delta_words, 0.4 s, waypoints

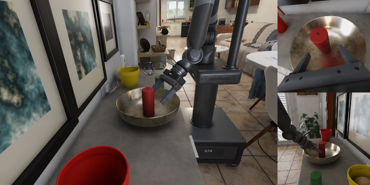R 62 299 585, -69 67 -26, -36 0 93, 95. Camera 1123, -3 43 90, 100 6 0

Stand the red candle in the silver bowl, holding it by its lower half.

R right 40 up 64 away 15 tipaway 0 open 15
